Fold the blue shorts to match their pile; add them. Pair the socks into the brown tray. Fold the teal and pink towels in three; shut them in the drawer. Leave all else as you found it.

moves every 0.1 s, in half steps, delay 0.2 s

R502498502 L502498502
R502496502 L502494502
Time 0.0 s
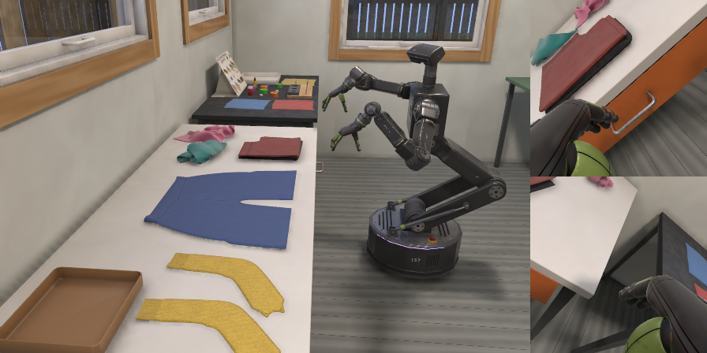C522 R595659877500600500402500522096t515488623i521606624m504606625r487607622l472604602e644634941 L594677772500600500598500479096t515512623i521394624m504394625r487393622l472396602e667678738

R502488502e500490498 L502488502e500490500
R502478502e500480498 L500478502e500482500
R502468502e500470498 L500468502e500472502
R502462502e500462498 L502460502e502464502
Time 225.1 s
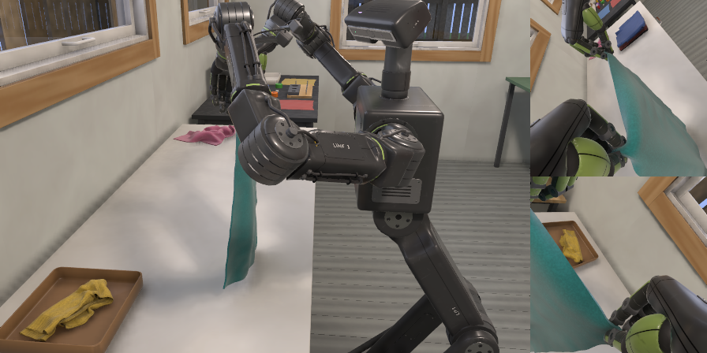C522 R490566564499600505405500470000t518542625i522555627m502546625r487547622l472549609e539542638 L482565508492600499508500400000t513452622i522449626m503455625r487453622l472451609e503561427

R478522503 L478524503
R468522505e491508498 L468524505
R463522506 L464524506
R463522506 L464522506e494506508
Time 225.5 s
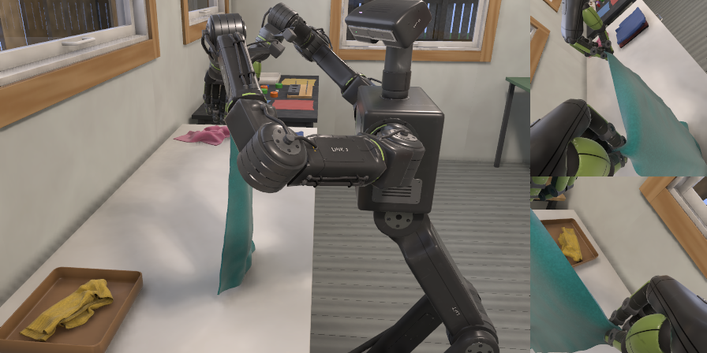C522 R485571564499600505405500470000t518542625i522555627m502546625r487547622l472549609e537544639 L478570508491600499508500400000t513452622i522449626m503455625r487453622l472451609e502564427

R464524506 L464522506
R466522506 L464522504
R466522506 L466522504
R464524506 L466522504
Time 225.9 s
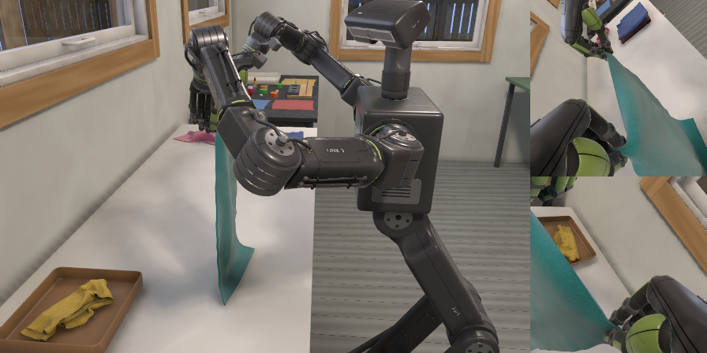C522 R476577565499600505405500470000t518542625i522555627m502546625r487547622l472549609e534547638 L469576509492600499508500400000t513452622i522449626m503455625r487453622l472451609e500566429

R464522506 L464524506
R464522506 L464524506
R463524506501500504500 L462524505501500504500
R461526507 L460524505499500506500
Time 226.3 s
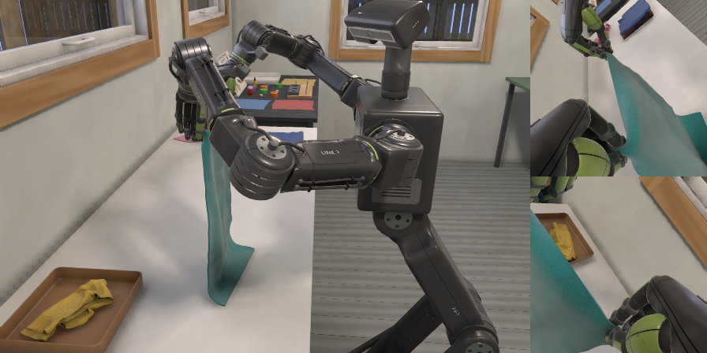C522 R468582567499600505405500470000t518542625i522555627m502546625r487547622l472549609e531550637 L461581510492600499508500400000t513452622i522449626m503455625r487453622l472451609e498569431

R459526507501500504500e486510493 L460526505
R459526507501502506500 L459526507501500504500
R459526507501502506500 L459526507501500506500
R459526507499500506500 L460526505501500506500
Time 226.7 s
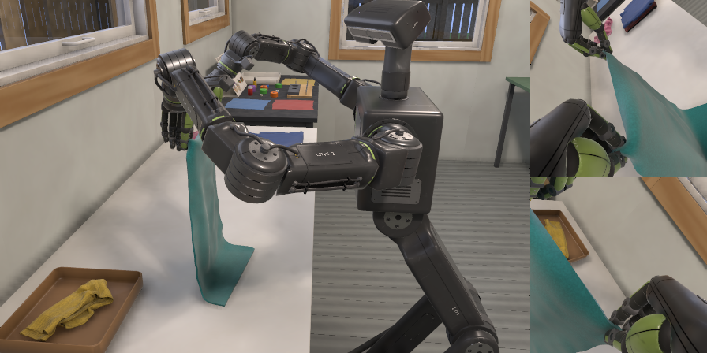C522 R459588568496600506405498470000t518542625i522555627m502546625r487547622l472549609e527553636 L451587512489599499508500400000t513452622i522449626m503455625r487453622l472451609e496572434

R459526507499500506500 L458526505501500506500
R461526507501500506500 L460526505499500506500e490504519
R459526507501500506500 L458526505499500506500
R458524505 L460524505501500506500
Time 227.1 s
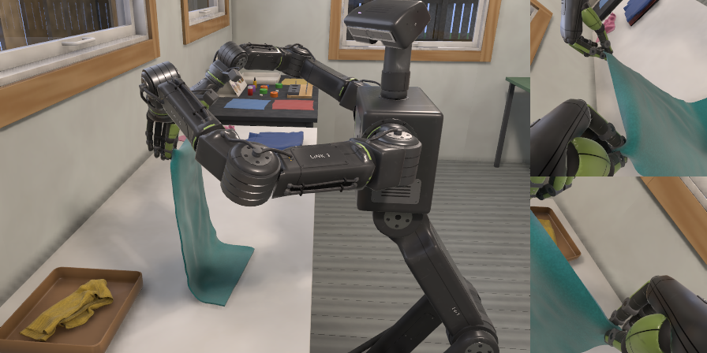C522 R449595569493600506405495470000t518542625i522555627m502546625r487547622l472549609e524557634 L441593513486599500508501400000t513452622i522449626m503455625r487453622l472451609e494575438

R461526507501500504500 L460526505501500506500
R461526507499500506500 L460524505
R461524507499500506500 L461522507501500506500
R463518506501500506500 L463520506502500508500
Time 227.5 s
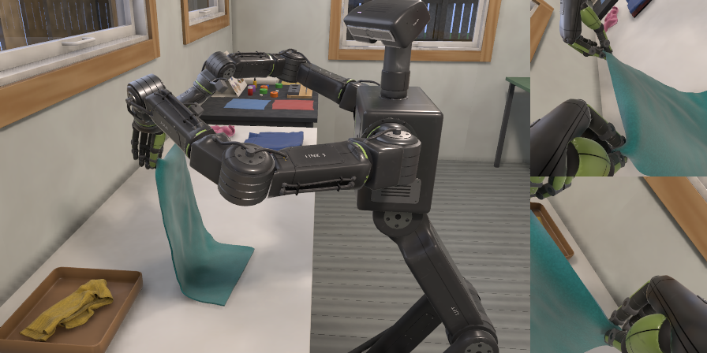C522 R439601571490599506405492470000t518542625i522555627m502546625r487547622l472549609e520561632 L431600514482598500508502400000t513452622i522449626m503455625r487453622l472451609e491577442

R464518506502500508500 L464518504499500506500
R464516504502500508500e486510485 L464518504499500506500
R463518506501500506500e483510481 L464518504501500506500
R463516506499500506500 L464518504501500506500
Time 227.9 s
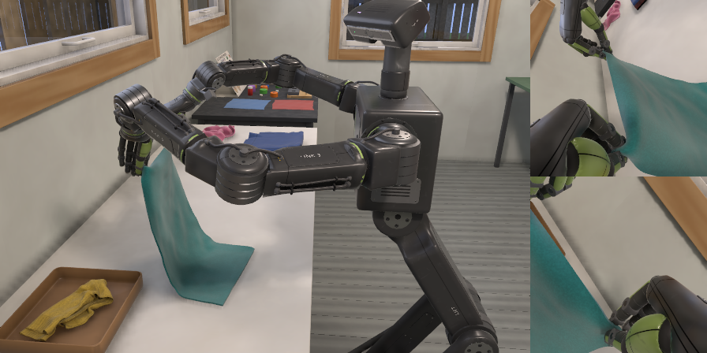C522 R430606572485599507405488470000t518542625i522555627m502546625r487547622l472549609e517565629 L422604515478598501508503400000t513452622i522449626m503455625r487453622l472451609e489579448

R464518506499500506500 L464516506499500506500
R464518506501500506500 L464518506499500506500
R464518506501500506500 L464516506502500508500
R466518506501502506500 L466516504502500508500
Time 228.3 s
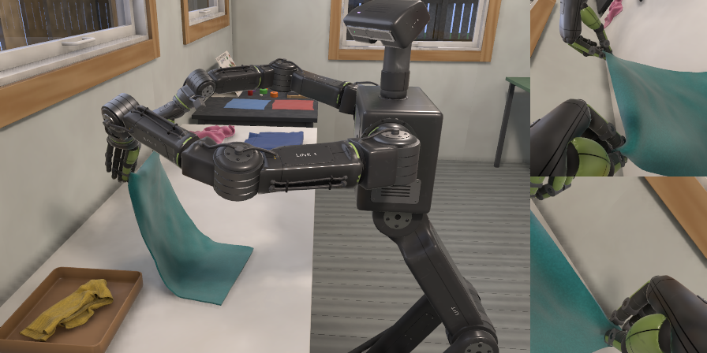C522 R421610573481598507406484470000t518542625i522555627m502546625r487547622l472549609e514567626 L413609517474597501507503400000t513452622i522449626m503455625r487453622l472451609e487580454

R480510502501500506500 L480510502
hold
R504496501
hold
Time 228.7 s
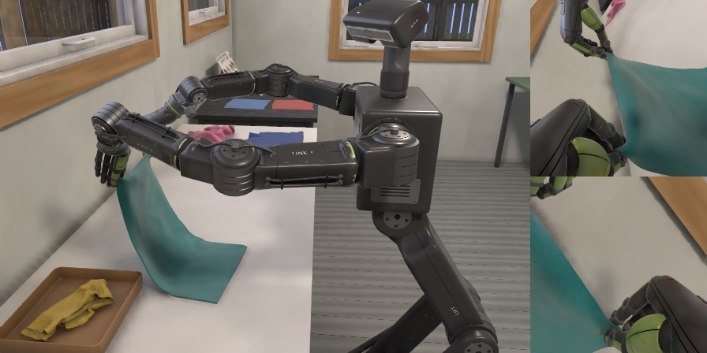C522 R414614574478597508407481469000t518542625i522555627m502546625r487547622l472549609e511570622 L406612518471596502507504400000t513452622i522449626m503455625r487453622l472451609e486581461

hold
L503498497
L503498497
L505498497
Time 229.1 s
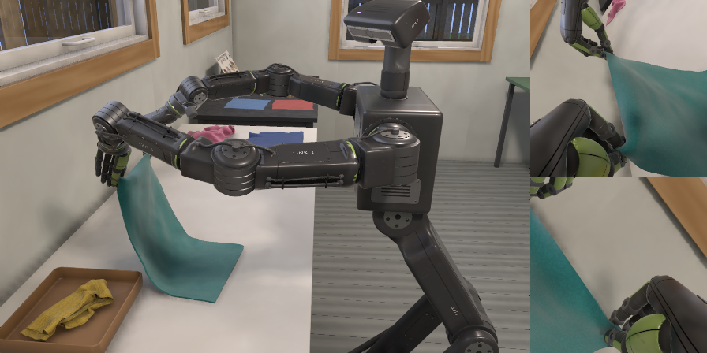C522 R415613574478597508407481469000t518542625i522555627m502546625r487547622l472549609e511570623 L407612517471596502507504400000t513452622i522449626m503455625r487453622l472451609e486581461

hold
hold
hold
R518496498499498494500 L520498496499502494500
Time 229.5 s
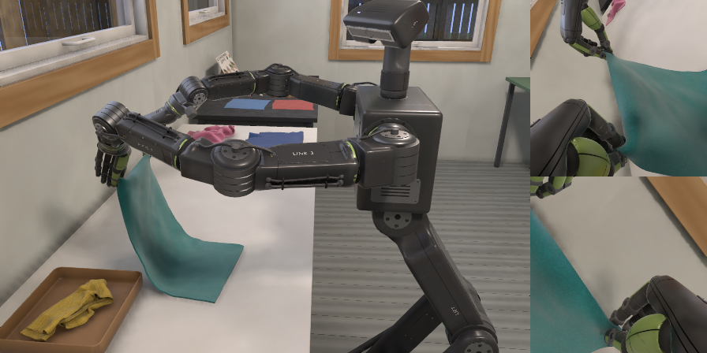C522 R415613574478597508407481469000t518542625i522555627m502546625r487547622l472549609e511570623 L407612517471596502507504400000t513452622i522449626m503455625r487453622l472451609e486581461

R536496496498494490500 L537498494497506486500
R544496494498492490500 L544496494496508484500
R544498494499492488500e511492512 L544496494498508484500e500496492
R542498495499492488500 L544496494498508484500e503492493
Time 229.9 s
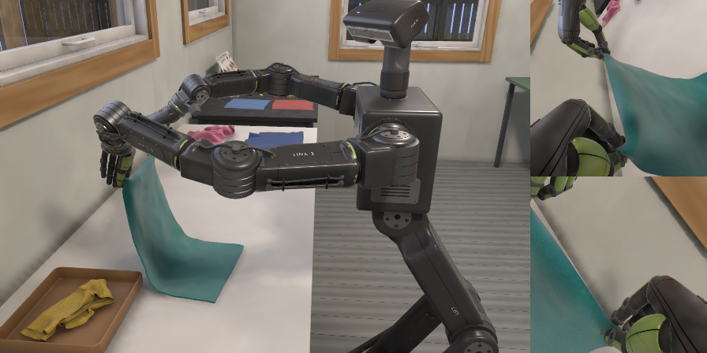C522 R419613573482598507407485467000t518542625i522555627m502546625r487547622l472549609e512570624 L412612516477597502505503400000t513452622i522449626m503455625r487453622l472451609e486581459

R542496495499492488500 L544496494498508484500
R542496495499492488500 L542496495497508486500
R542498495499492488500 L541498493496508484500
R542498495499492488500 L542498495498508484500
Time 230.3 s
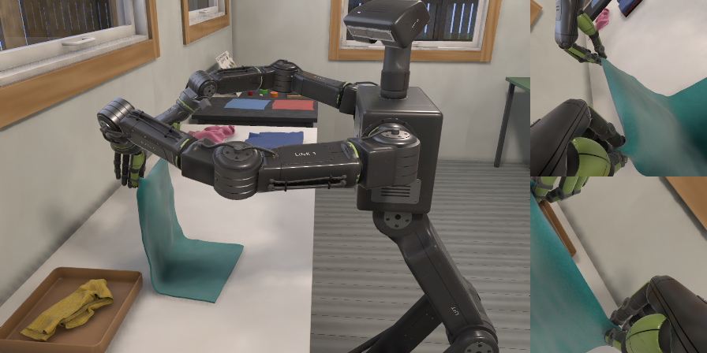C522 R428613572490599505408493462000t518542625i522555627m502546625r487547622l472549609e515568628 L421612515488599501499501400000t513452622i522449626m503455625r487453622l472451609e487580456

R542498495497492488500 L542498495498508484500
R542498495497492488500 L544498494498508484500
R539498493499492488500 L540498495497508486500
R526498496 L526498496498504490500
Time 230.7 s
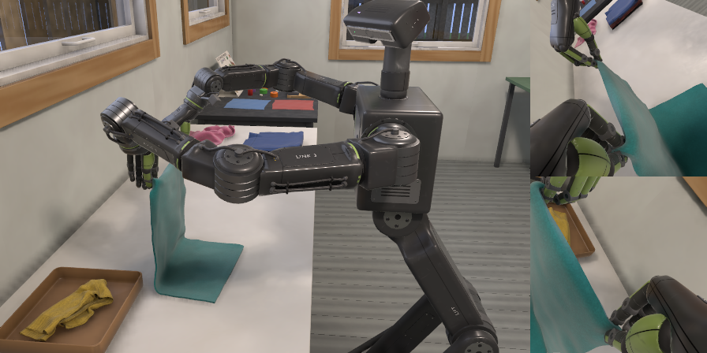C522 R437613571499600504410500456000t518542625i522555627m502546625r487547622l472549609e517568631 L430612514500600500493500400000t513452622i522449626m503455625r487453622l472451609e487581454

hold
hold
hold
R511500485 L505508487500500502500
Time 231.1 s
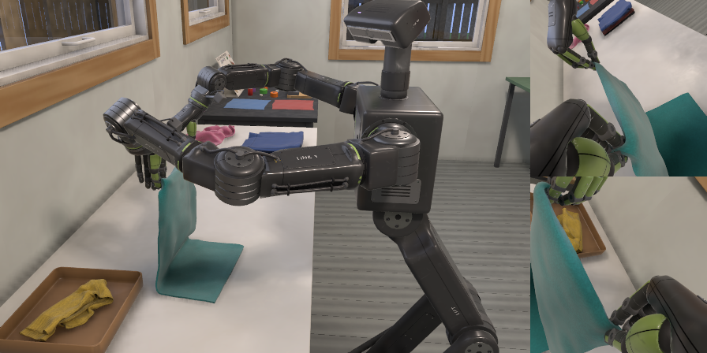C522 R441613570503600504411504454000t518542625i522555627m502546625r487547622l472549609e518568632 L434612514505600499491499400000t513452622i522449626m503455625r487453622l472451609e488582453

R520504471500500502500 L508516472501500504500
R525506464501498504500e497494495 L510520465501500504500
R523506464501498504500 L510520465501500504500
R521506466501500504500 L509520467501500504500
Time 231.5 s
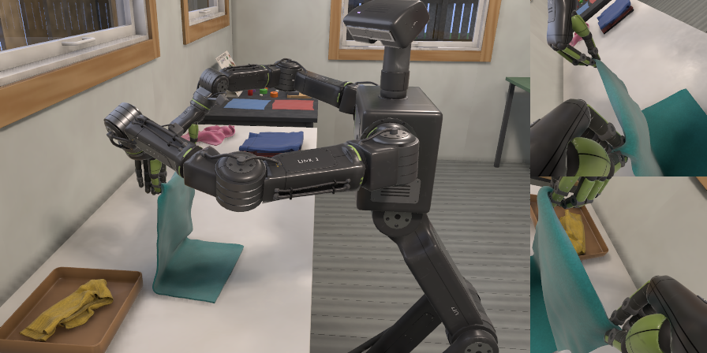C522 R444614566502600504411503454000t518542625i522555627m502546625r487547622l472549609e518568631 L435615510504600499491499400000t513452622i522449626m503455625r487453622l472451609e489584450

R522506468499500504500 L507520470501500504500
R522506468 L507520470501500504500
R523508468501498504500 L510520471501500504500
R530514477 L520520479501498504500
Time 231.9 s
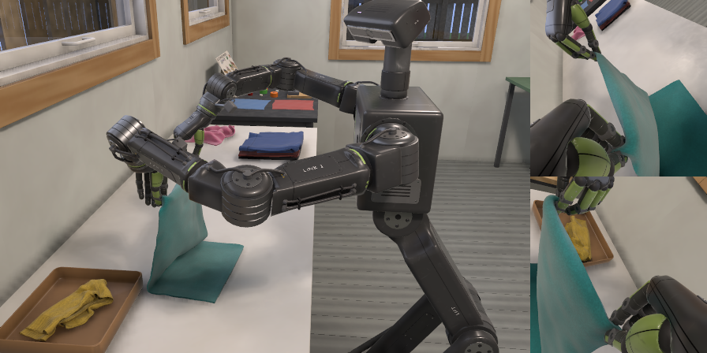C522 R448616559499600504412501453000t518542625i522555627m502546625r487547622l472549609e517567630 L436620503501600500491500400000t513452622i522449626m503455625r487453622l472451609e492587442

R534518488 L532520487e519508465
R537522494 L537520492500498502500e521508465
R539522493 L536518494500498502500
R537522494500498500500 L536520494500498502500
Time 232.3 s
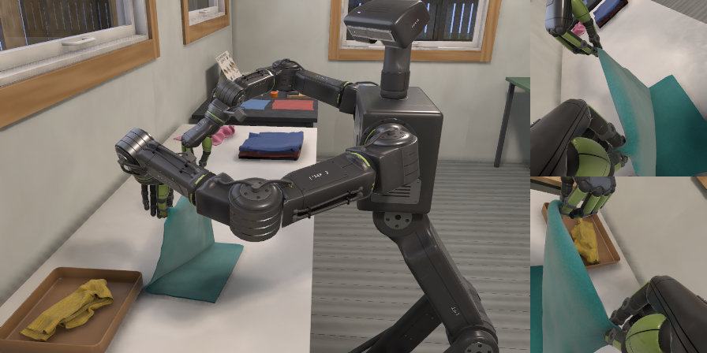C522 R454620554497600505412500453000t518542625i522555627m502546625r487547622l472549609e517568630 L441625499498600500493500400000t513452622i522449626m503455625r487453622l472451609e496590434

R537524494e503504503 L535520492500498502500
R536524494500498498500 L533520492500498502500
R533522492 L533520492500498502500
R533524492 L531520493
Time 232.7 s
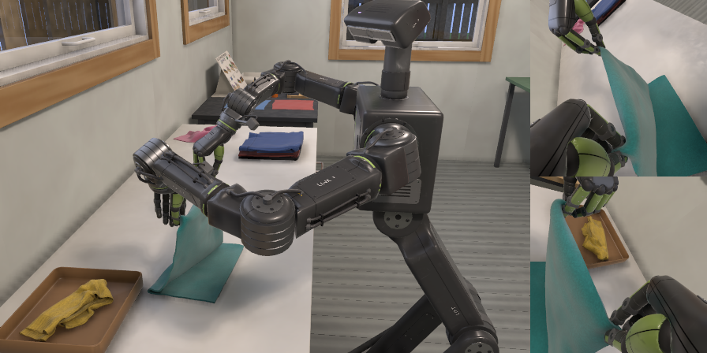C522 R462625552497600505412500452000t518542625i522555627m503546625r487547622l472549609e518569632 L448629498496600500494500400000t513452622i522449626m503455625r487453622l472451609e501593427

R534524494500498500500 L531520493500498502500
R534524494 L532522495
R534524494 L532520495500498502500
R534522494 L531520493
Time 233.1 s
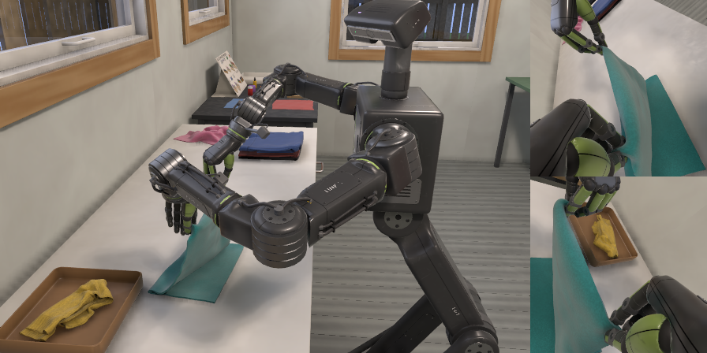C522 R469631551498600504413500451000t518542625i522555627m503546625r487547622l472549609e518572633 L454635496495600500496500400000t513452622i522449626m503455625r487453622l472451609e506595422

R533522492500498500500 L531520493500498502500
R533526492 L532522495500496502500
R534528494 L532524495
R536528494500498500500e497512497 L532526495500498500500
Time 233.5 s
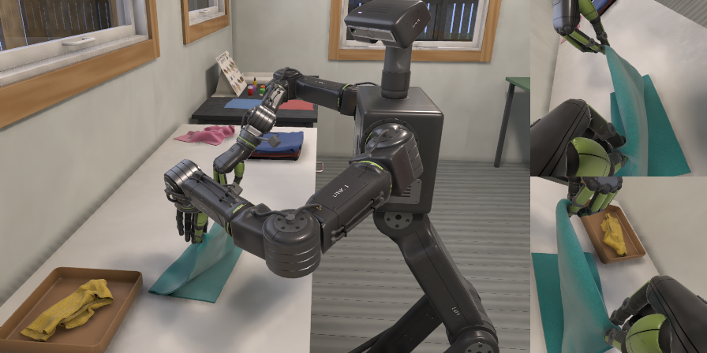C522 R476636549498600505413500450000t518542625i522555627m503546625r487547622l472549609e518575633 L461639495493600500498500400000t513452622i522449626m503455625r487453622l472451609e511597417

R534528494 L531524493500498502500
R533528492 L531524493500498502500
R534530494 L531526493500498502500
R534528494500498500500 L532524495500498502500
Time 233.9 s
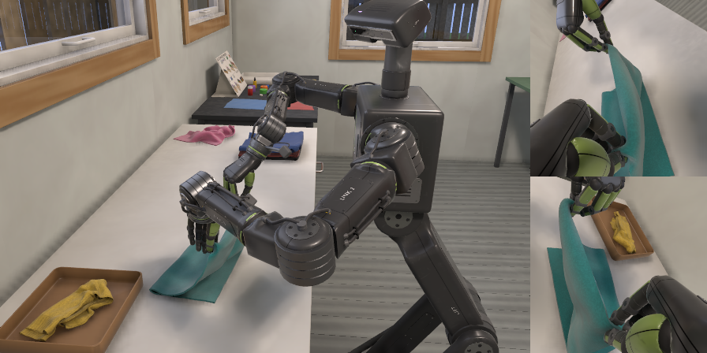C522 R483643548498600505414500450000t518542625i522555627m503546625r487547622l472549609e518578633 L467645493492600500500500400000t513452622i522449626m503455625r487453622l472451609e516598413

R533528492 L532526495
R533530492 L532528495500498502500
R534532494500498500500 L532530495498498502500
R534532494 L531528493498498502500
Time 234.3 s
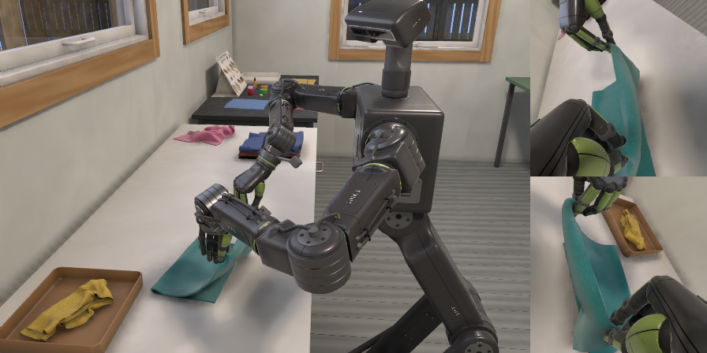C522 R490649546497600505414500449000t518542625i522555627m503546625r487547622l472549609e517584632 L473652492491600500501501400000t513452622i522449626m503455625r487453622l472451609e521599409

R534532494 L531528493500498502500
R534532494e496524491 L532530495500496502500
R534532494500498500500 L532530495
R534532494 L531528493500498502500
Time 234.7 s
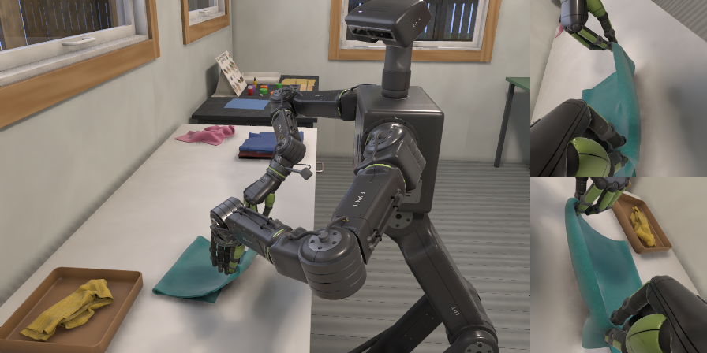C522 R497657544498600504414500448000t518542625i522555627m503546625r487547622l472549609e517591631 L480659490489599500503500400000t513452622i522449626m503455625r487453622l472451609e525599406

R533532492 L532528495500498502500
R534534494 L532532495
R534536494500498500500 L532532495498498502500
R534536494 L532530495
